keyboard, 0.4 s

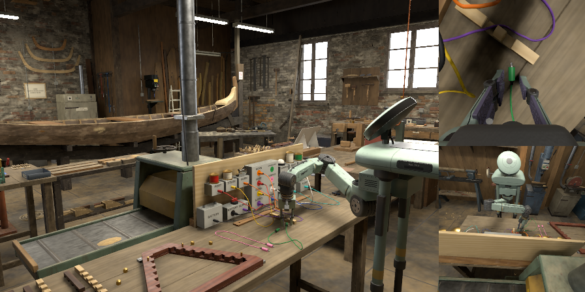R 338 667 1653, 5 97 22, 98 0 -21, 30. Base. Camera 698, 0 16 99, 100 2 0

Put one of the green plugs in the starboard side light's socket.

> f7
